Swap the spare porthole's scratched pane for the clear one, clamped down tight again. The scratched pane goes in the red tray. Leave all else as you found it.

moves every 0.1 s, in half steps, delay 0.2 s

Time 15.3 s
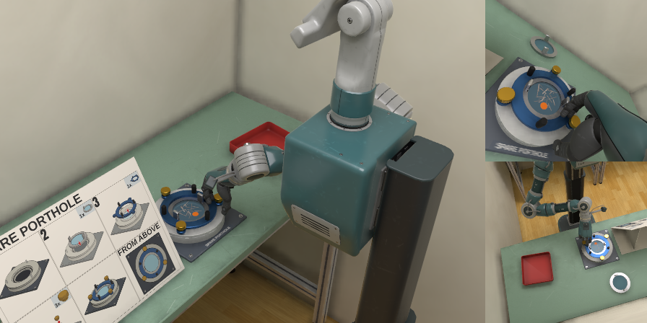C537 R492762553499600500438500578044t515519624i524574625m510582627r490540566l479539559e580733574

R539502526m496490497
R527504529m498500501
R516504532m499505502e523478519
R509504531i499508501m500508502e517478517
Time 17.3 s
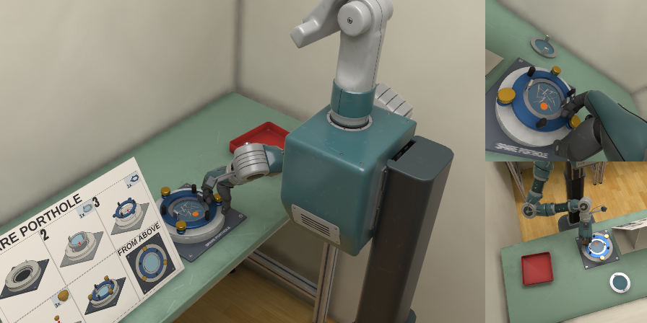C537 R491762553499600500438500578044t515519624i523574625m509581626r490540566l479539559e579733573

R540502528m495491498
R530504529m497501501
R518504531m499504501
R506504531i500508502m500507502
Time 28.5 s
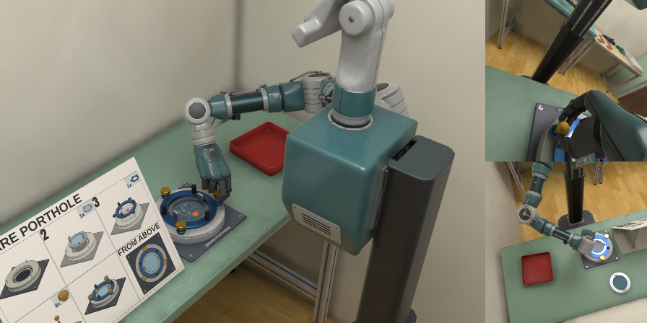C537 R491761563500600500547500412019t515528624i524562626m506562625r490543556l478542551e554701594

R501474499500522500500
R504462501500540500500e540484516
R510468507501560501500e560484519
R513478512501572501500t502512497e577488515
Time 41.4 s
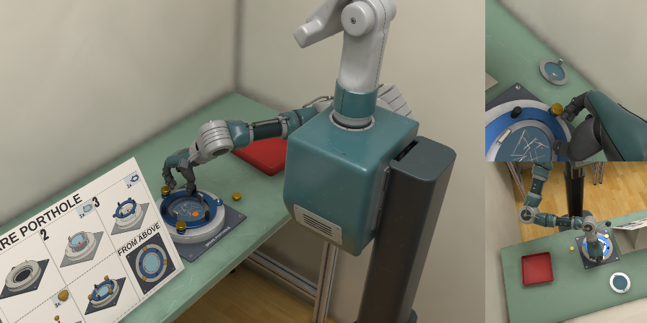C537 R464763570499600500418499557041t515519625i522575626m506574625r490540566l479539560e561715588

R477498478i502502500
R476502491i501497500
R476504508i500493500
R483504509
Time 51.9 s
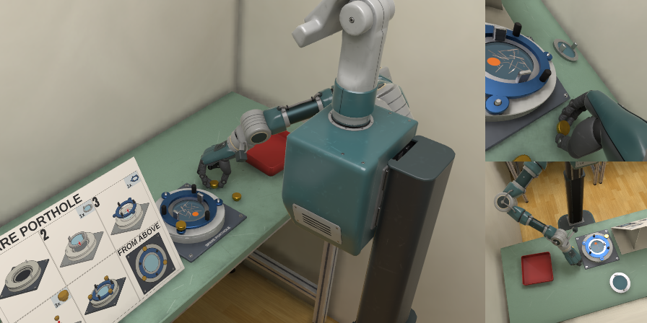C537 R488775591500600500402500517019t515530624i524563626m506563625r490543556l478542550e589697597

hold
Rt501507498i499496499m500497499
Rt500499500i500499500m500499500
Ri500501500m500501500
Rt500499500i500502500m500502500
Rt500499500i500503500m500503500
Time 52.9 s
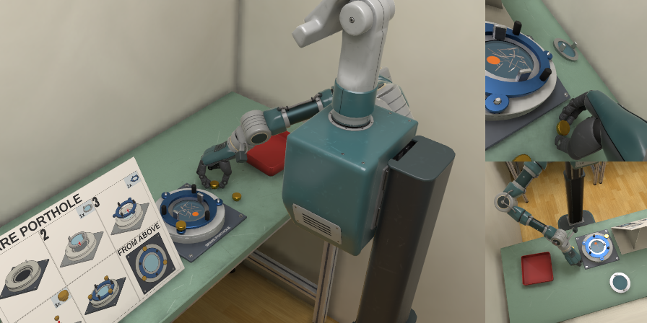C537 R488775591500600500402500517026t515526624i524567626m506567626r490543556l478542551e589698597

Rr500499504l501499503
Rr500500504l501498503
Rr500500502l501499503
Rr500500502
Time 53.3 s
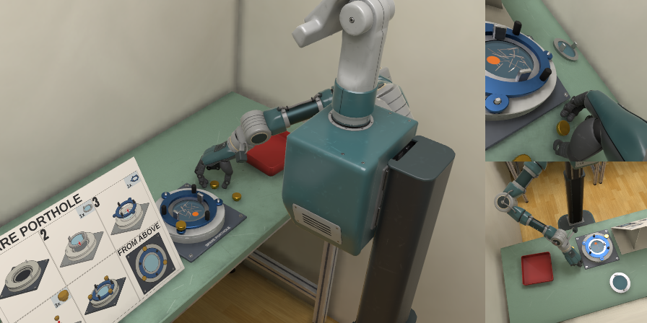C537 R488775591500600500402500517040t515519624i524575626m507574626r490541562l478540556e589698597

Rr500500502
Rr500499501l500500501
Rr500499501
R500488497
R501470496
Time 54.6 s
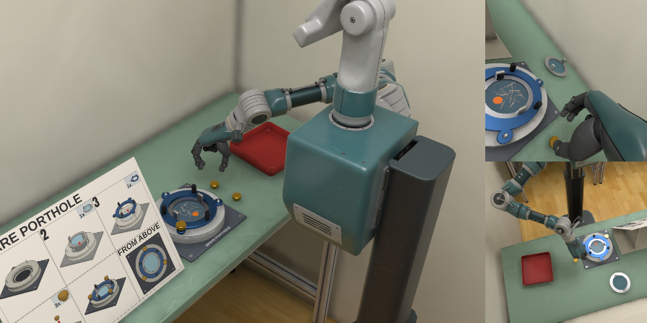C537 R484753579499600499404499528041t515519624i524575626m507574626r490540566l479539559e586694599

R464500388496522502500e419556480
R465500389494520503500e415556473
R465500395496520502500e414554468
R468502403497518503500e417550462
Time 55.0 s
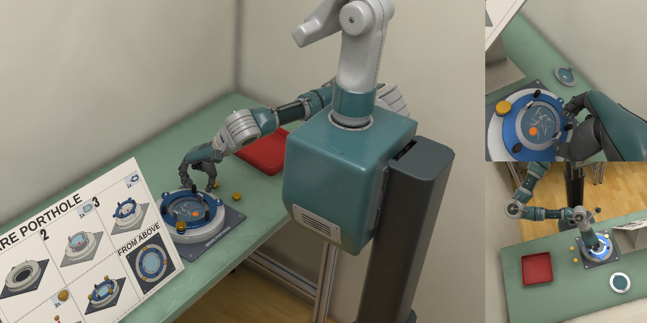C537 R477753559497600496409499541041t515519624i524575626m507574626r490540566l479539559e574702596

R473506413499516501500
R479514427499512501500
R483524448497510500500
R491536472
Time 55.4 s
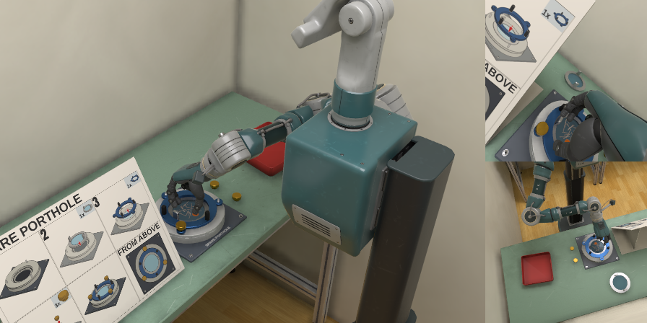C537 R471755539495600494415499553041t515519624i524575626m507574626r490540566l479539559e554715586

R498538490
R503534497
R500522497
R500510497
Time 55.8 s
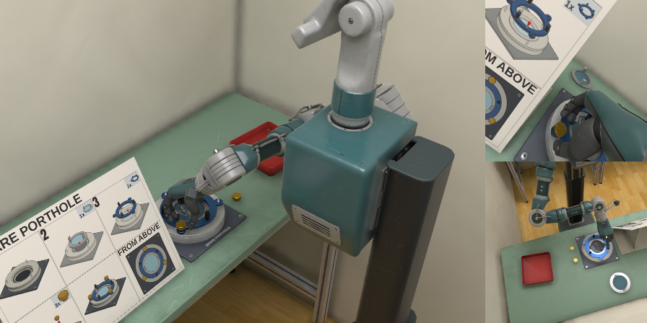C537 R470762535495600493416499555041t515519624i524575626m507574626r490540566l479539559e553719583

hold
hold
hold
R510498490501500501500
R518498481e504500501
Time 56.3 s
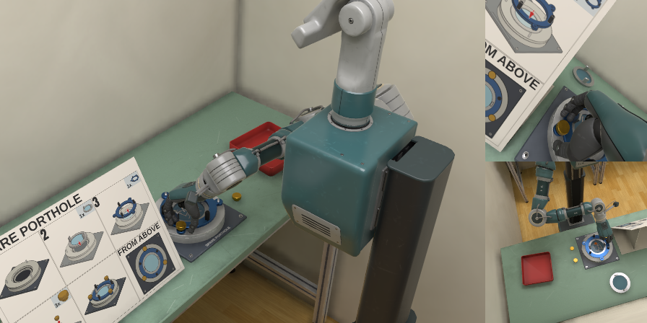C537 R470763535495600493416499555041t515519624i524575626m507574626r490540566l479539559e554720583

R511500474
R498500470
R496500466i500498499m500497499
R501500465
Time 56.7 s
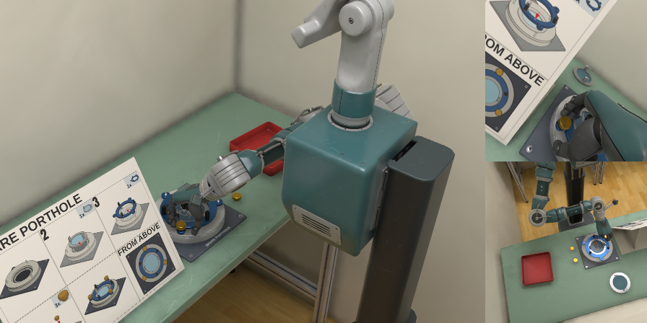C537 R472763533494600494416498555043t515519624i524576626m506578626r490540566l479539559e553721581

R508500472m500492498
R517500480m500489498
R525500491m499488497
R531500502m499487497
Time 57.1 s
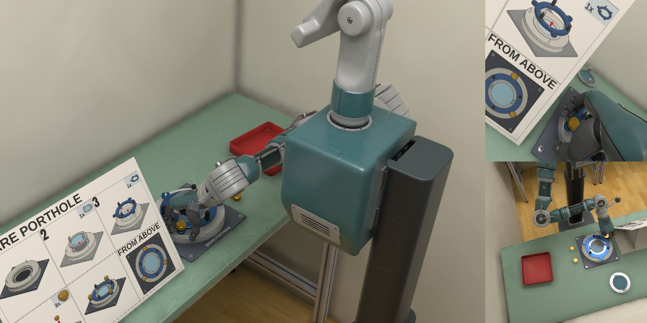C537 R471763527494600494416498554044t515519624i524574625m507582626r490540566l479539559e551723579

R533502515m497486496
R530502529m497489497
R525504538
R515504536m498502502e526482522
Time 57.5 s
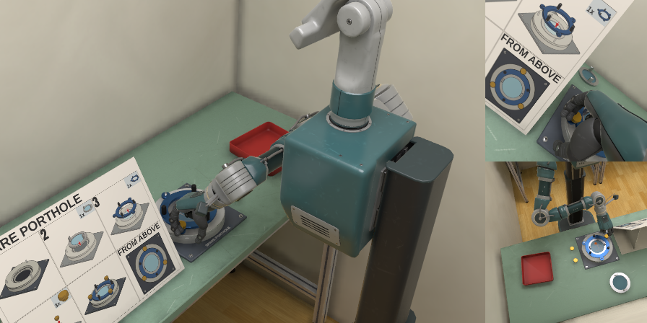C537 R475762526494600493415498553038t515519624i524574625m509570623r490540566l479539559e554723580

R505504532i499503501m499505502
R498504531i499507501m500507502
R488502524i499510502m501506502
R481502517i500513502m501504501
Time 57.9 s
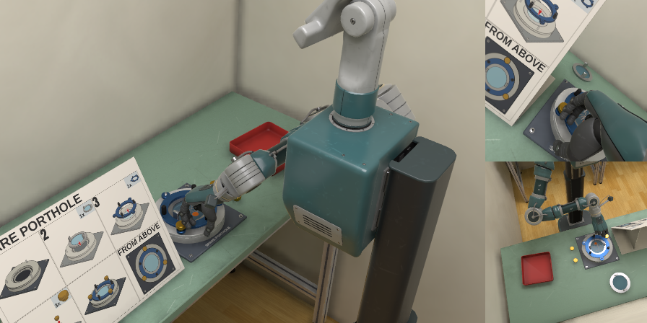C537 R480762533494600494416498554034t515519624i523566624m505569624r490540566l479539559e560719585

R475502503i501514502
R473500491i502513501
R473498479
R475498474i502502500
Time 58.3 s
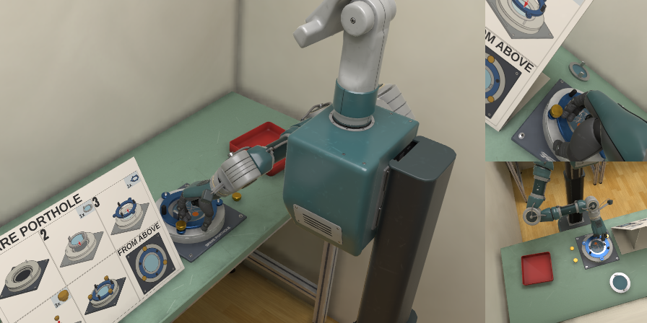C537 R476763537494600494416499555041t515519624i522576626m506574625r490540566l479539559e558719585

R481498471i501498500
R487498468i500494500
R492500465i500494500
R499500466i500495500m501495499
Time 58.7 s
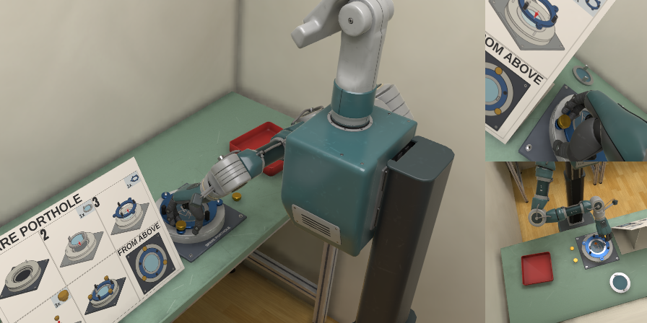C537 R472763533494600494416498555045t515519624i524581626m506577626r490540566l479539559e553721581

R509500473m501492499e496502496
R518500481m500491499e504500501
R527500492m499490498e513498507
R531502502m499489498
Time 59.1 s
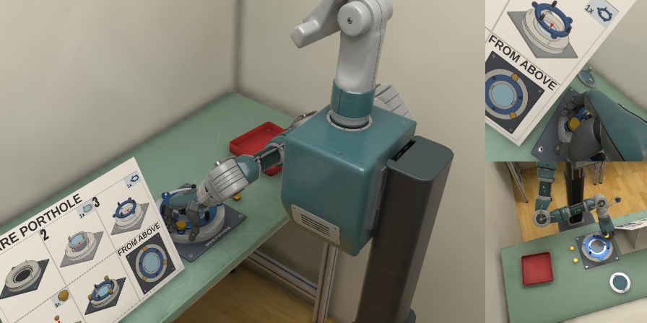C537 R471762527494600494416498554044t515519624i524575626m507580626r490540566l479539559e550722579

R531502516m498488497
R530502529
R526504539m496495499
R516506538m498503501
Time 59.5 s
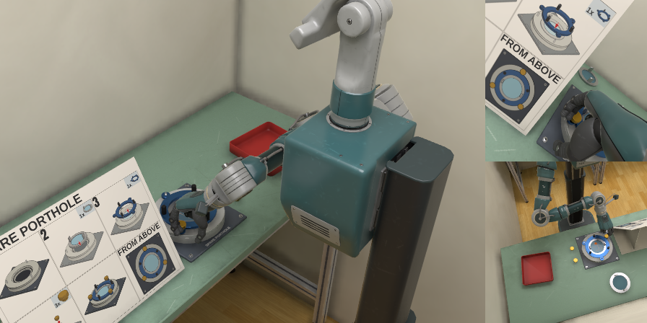C537 R476762526494600493415498553037t515519624i524575626m508568623r490540566l479539559e555721582

R508506535i499502500m499504502
R499504533i499507501m500506502
R489504526i499510501m501506501
R481502517i500513502
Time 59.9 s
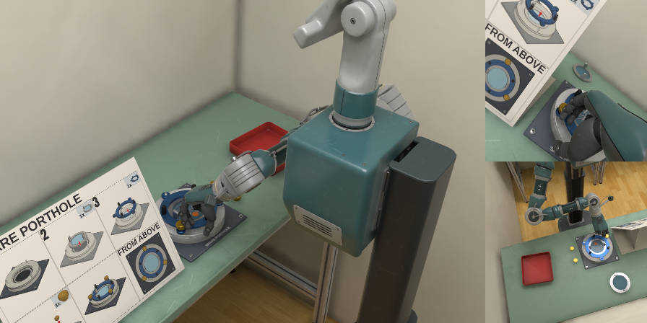C537 R480762533494600494416498554034t515519624i524566624m505569624r490540566l479539559e561719585

R476502505i501514502
R473500491i502513501
R473500479i502508500e472500492
R477500472
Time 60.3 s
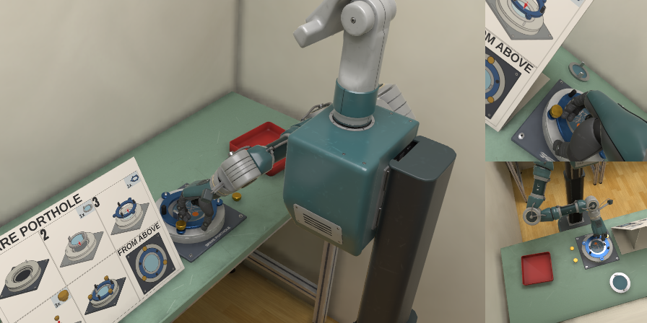C537 R476763537494600494416499555041t515519624i522576626m506574625r490540566l479539559e558719585

R482498472i501499500
R488498469i500494500
R494500466i500493500
R501500465m500495500
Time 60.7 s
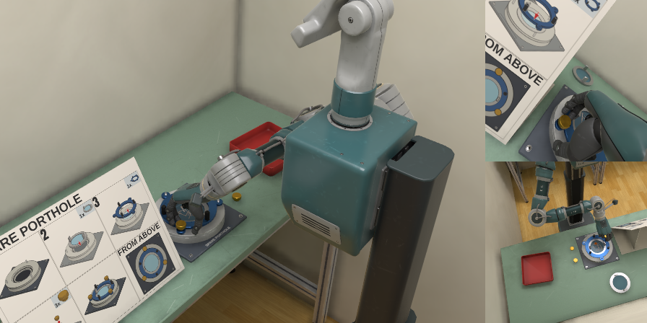C537 R472762533494600494416498555045t515519624i524582626m506577625r490540566l479539559e553720583

R511500471m500493499
R518500481m500491499
R525502494m500489498
R530502504m499488498
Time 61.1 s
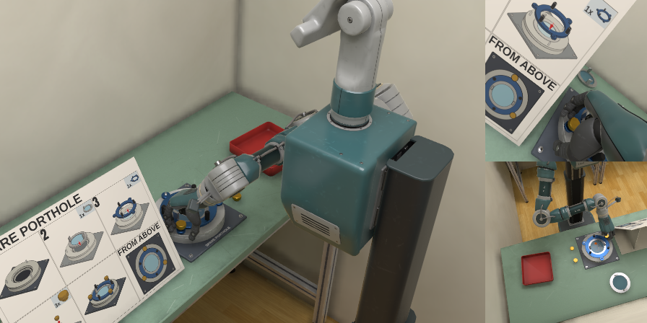C537 R471762527494600494416498554044t515519624i524575626m507581626r490540566l479539559e550722579

R533502515m498488498
R532502528m497490498
R526504539e533484523
R518506539m498503501e529482522
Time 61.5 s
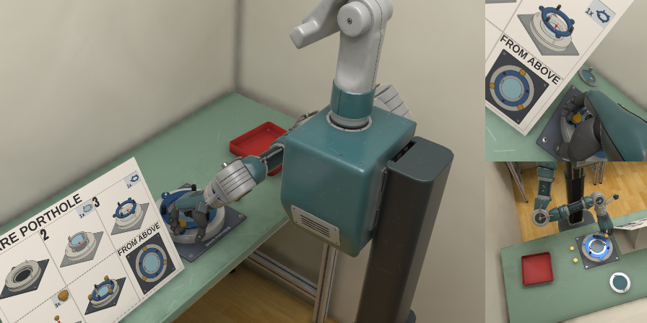C537 R475762526494600493415498553039t515519624i524575626m509571625r490540566l479539559e553722580

R506504537i499502500m498505501
R499504533i499507501m499506501
R489504526i499510501m501506501
R481502517i500513502
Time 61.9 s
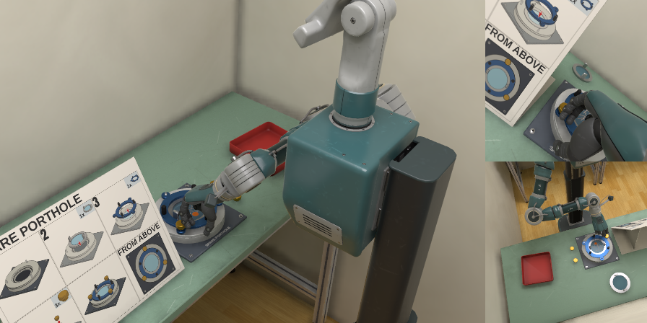C537 R480762533494600494416498554034t515519624i524566624m505569624r490540566l479539559e560718585

R476502505i501514502
R472500492i502513502
R474498481
R475500476i502502500
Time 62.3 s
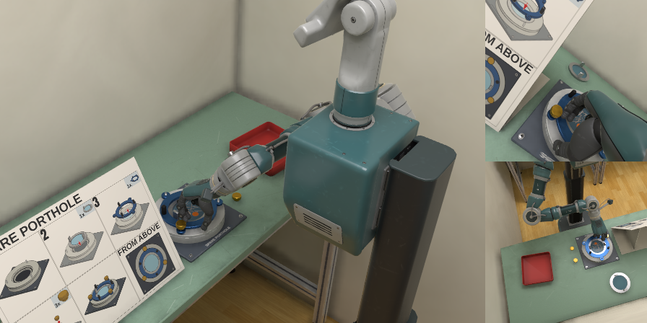C537 R477762537494600494416499555040t515519624i522574625m506574625r490540566l479539559e559718585

R476502491i501499500
R476504505i500495499
R483504509i500494499
hold
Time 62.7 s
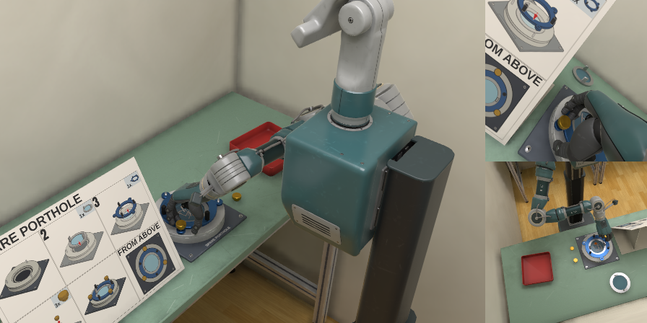C537 R471763534494600494416499554044t515519624i524580626m506575625r490540566l479539559e553719583

Ri500498500
hold
hold
hold
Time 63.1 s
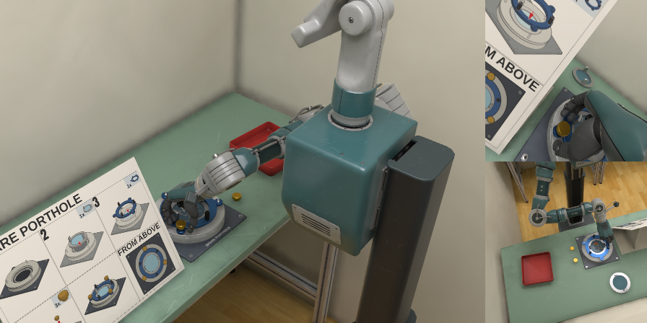C537 R469763535494600494416499555041t515519624i524575625m506574625r490540566l479539559e553719583

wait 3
R513498490
R522494483499500499500e504498504
R515494473
R499496472
R495500468i499498500
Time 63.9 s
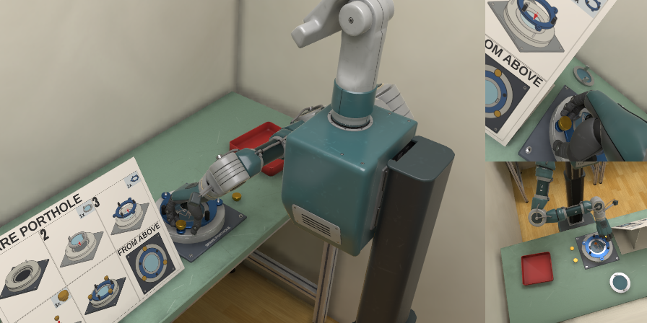C537 R472762533495600493416499555043t515519624i524576625m506577626r490540566l479539559e553719583

R499500466m500494499
R506500470m500492499
R515500476m500489498
R522502488m500488498
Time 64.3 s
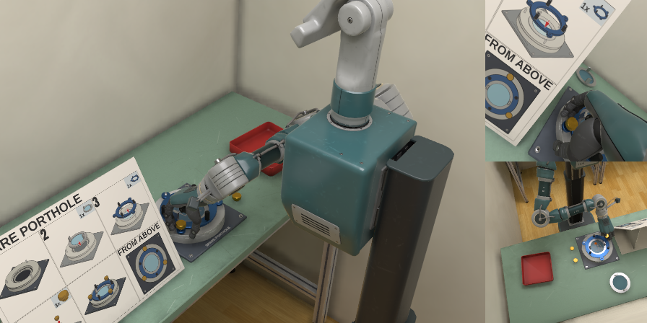C537 R471762528494600493416499555044t515519624i523574625m507582627r490540566l479539559e550721580

R527502498m499487497
R530502512m498487497
R529500519m497489497
R524496521m496493498
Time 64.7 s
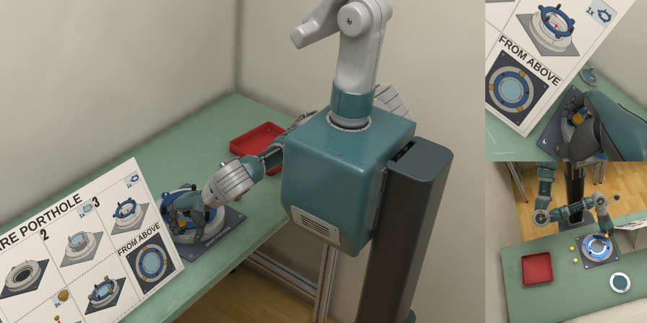C537 R475762525494600492415499553040t515519624i523574625m509573625r490540566l479539559e553722580

R513492512m497501500
R503486503m499504501
R496482499m500507502e492488506
R480488509m501507502e489486509
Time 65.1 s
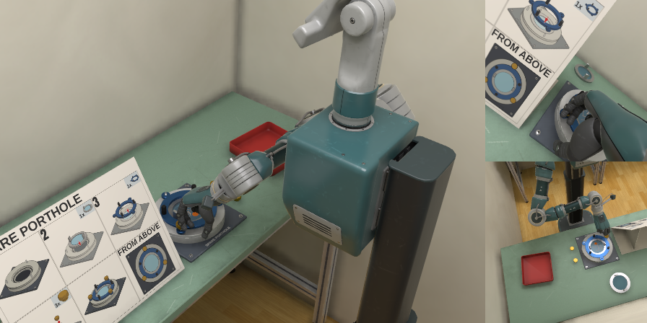C537 R478761529495600493416499554036t515519624i523573625m505567623r490540566l479539559e556721582

R468498522e492486509
R460504531e493488507
R462506531e494488506
R476518519m500504502e500498503
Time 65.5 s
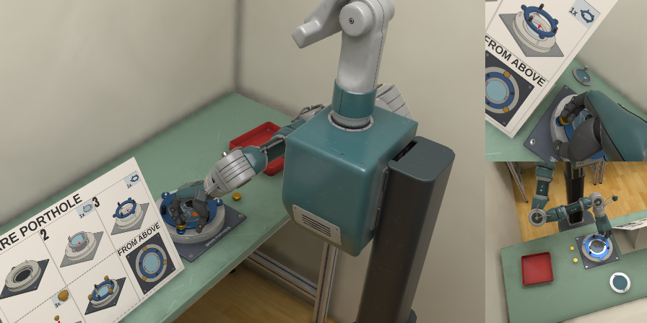C537 R473759533495600493416500555039t515519624i523574625m506571624r490540566l479539559e553718583

R490528504
R500522497
hold
Rm500499500
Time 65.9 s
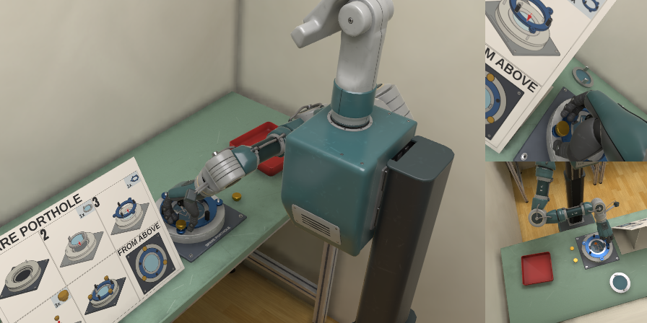C537 R469763535495600493416500555040t515519624i523574625m506575626r490540566l479539559e553719583

hold
hold
R500496497501500501500
R500494497
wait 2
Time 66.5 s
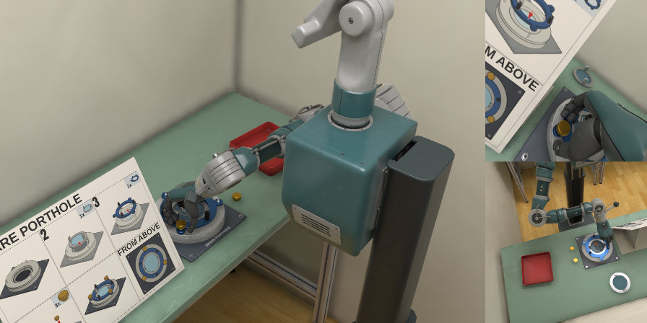C537 R469763535494600494416499555040t515519624i523574625m506574626r490540566l479539559e553719583

hold
Rt500505500i500495500m500494500
hold
Rt500505500i500495500m500494500
Rt500505500i500495500m500494500
Rt500504500i500495500m500494500
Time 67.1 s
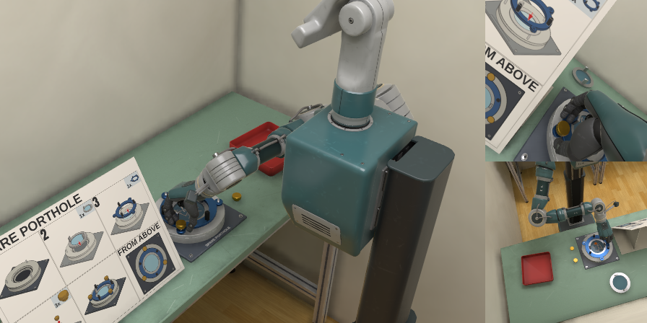C537 R469763535494600493416499555031t515523624i523570625m506569626r490540566l479539559e553719583

Rt500505500i500495500m500494500
Rt500505500i500495500m500494500
Rt500500499i500494500m500499499
Rt500505499i500498499m500497498
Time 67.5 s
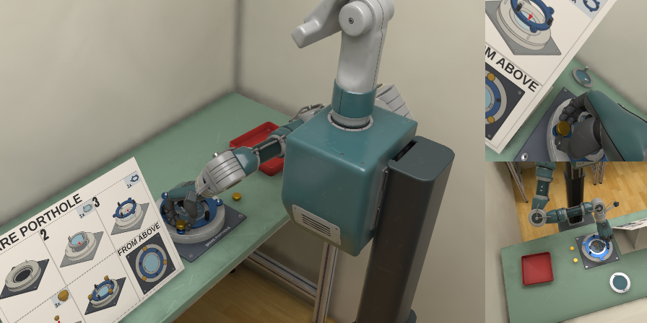C537 R469763535494600493416499555022t515527625i523564626m506563626r490540566l479539559e553719583

R501500496t501511497i499496498m500495497r500500498l500501498
Rt501515496i499495497m500493497r500500497l501500497
Rt501511497i499496498m500494498r500500497l501500497
R500498497501482501500i499495499r500500497l501500497
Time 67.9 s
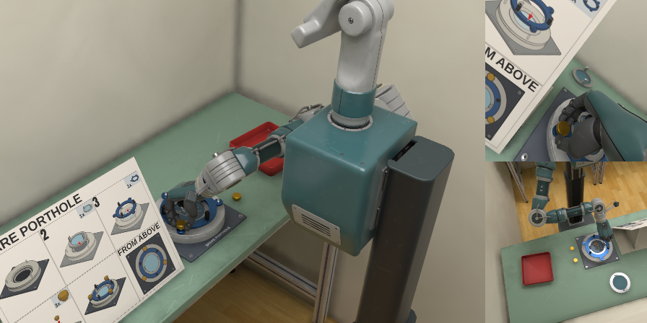C537 R469763535494600494416499555019t515529624i524563625m506562625r490540564l479539558e553719583

R500498497503452503500r500500497
R500498497506422506500r500500497l500500498e538444547
R501498496506402506500r500500497l500500498
R501498496506396506500t501512497i499494498m500493497l500501498
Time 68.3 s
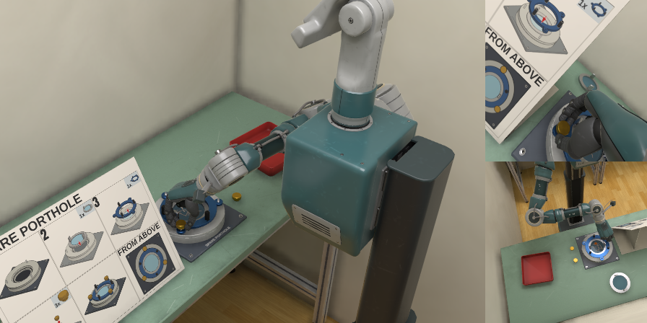C537 R469763535495600494404496527019t515529624i523563626m506562626r490540560l479539555e557713588

R501498496504404507500t501513497i499493498m500492497r500501498l500501498e501414542
R501496496504412507500
R501496496503424506500r500501498l500501499e461404523
R500496497503436503500t502514496m499491496r499501499
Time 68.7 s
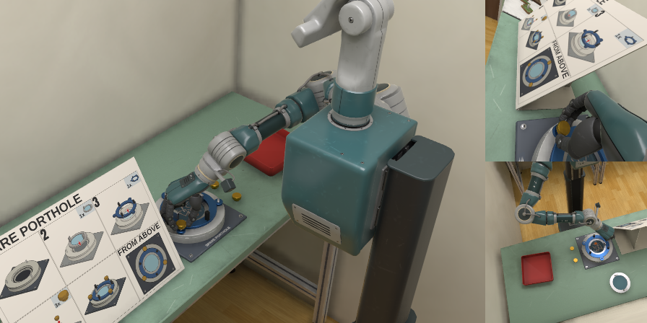C537 R469763535495600494406493467019t514529624i523563625m507562626r490540558l479540552e559701595

R500498497503442503500l500501499
R500498497504444504500e480488498
R500498497504436504500m500492497r500502499e490540487
R500498497504426504500e492572479
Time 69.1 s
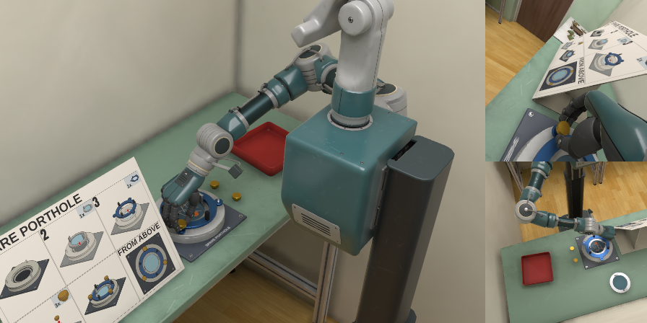C537 R469762535494600494434492425019t515529624i523563625m506562625r490541557l478541551e550684598

R500498497504420504500
R501500496504418504500
R501498496504424504500
R501492496503450503500
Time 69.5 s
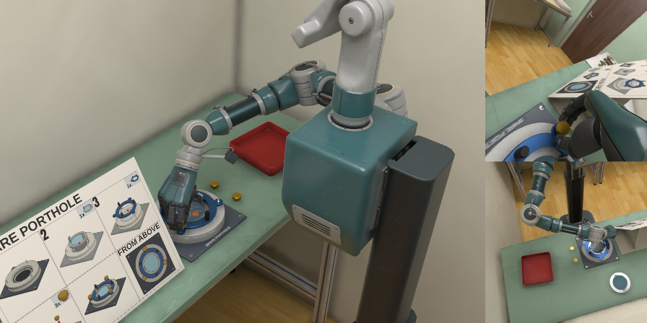C537 R469762536494600494475493403019t515529624i523563625m506562626r490543556l478541551e548694595

R501488499
hold
R503496497
hold
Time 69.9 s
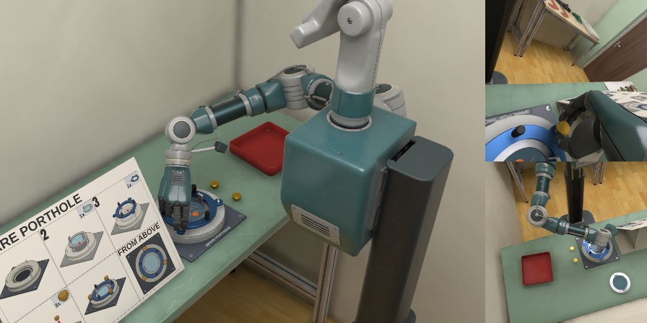C537 R469761535494600493504494400019t515529624i523563625m506562626r490543556l478541551e541695592

hold
hold
hold
R501480499500512500500
R507462501500526500500
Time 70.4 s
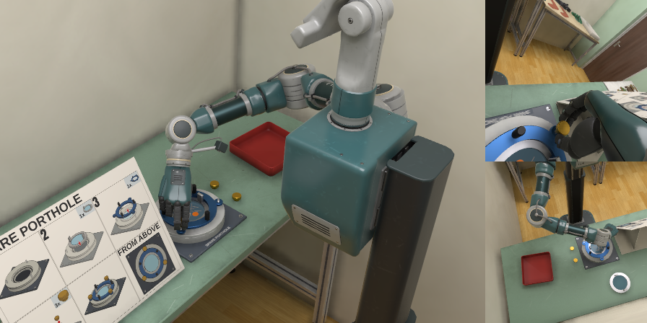C537 R469761535494600494504494400019t515529624i523563625m506562626r490543556l478541551e541695592

R527460515500548497500e563470533
R552474530500564497500e597466540
R567486542500574497500
R575494547498576496500
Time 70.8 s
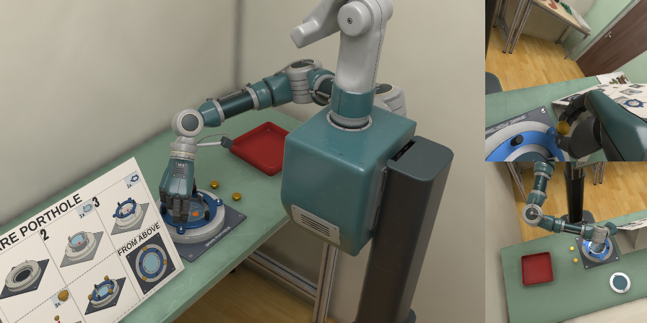C537 R471755537494600495486494401019t515529624i523563625m506562626r490543556l478541551e547691596

R576498545498574496500
R574500544498574496500
R574500544498574496500
R576500545498576496500
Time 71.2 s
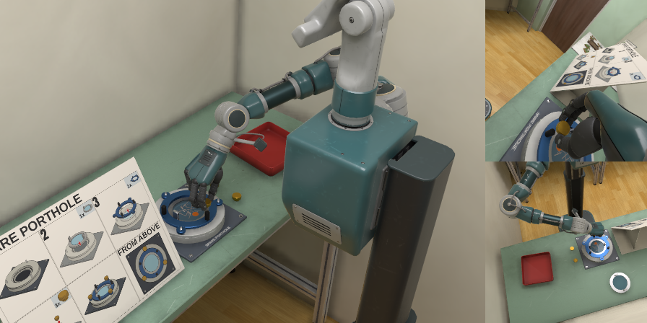C537 R488753548495600498433495426019t515529624i523563625m506562626r490543556l478541551e578684602

R576500545500576497500
R575500547500576497500
R573500548498576496500
R570506545500572494500
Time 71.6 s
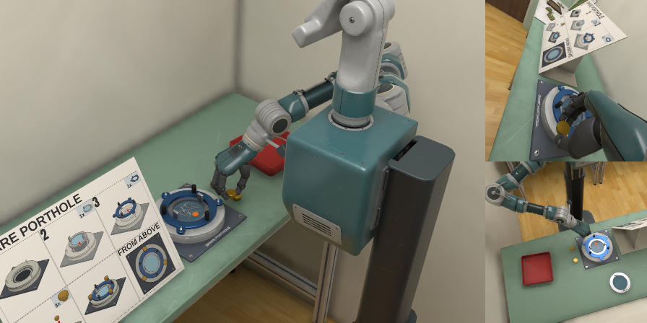C537 R503753558497600500405497470019t515529624i523563625m506562626r490543556l478541551e602682598

R553532534501554496500
R533560521501534499500
R516572510501518499500
R506568503
